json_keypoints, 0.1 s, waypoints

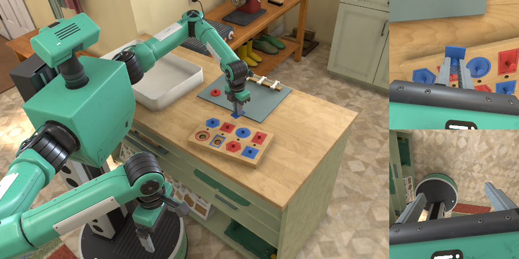R 523 -335 1134, 0 0 -100, 0 -100 0, 110. L 490 393 917, 1 0 -100, 86 -52 0, 14. Base. Camera 850 -691 1882, -35 65 -68, 92 39 -10
{"right": {"points": [523.4, -334.4, 1253.6, 523.3, -269.6, 1133.5, 523.3, -399.6, 1133.7]}, "left": {"points": [489.3, 392.2, 1037.2, 504.7, 383.6, 917.3, 475.3, 401.4, 917.1]}, "base": [0.0, 0.0, 0.000]}

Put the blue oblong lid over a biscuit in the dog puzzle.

{"right": {"points": [523.3, -334.2, 1253.4, 523.3, -269.4, 1133.4, 523.2, -399.4, 1133.5]}, "left": {"points": [465.2, 315.1, 1034.9, 479.5, 308.8, 915.0, 451.3, 320.2, 914.9]}, "base": [0.2, 0.2, 0.000]}
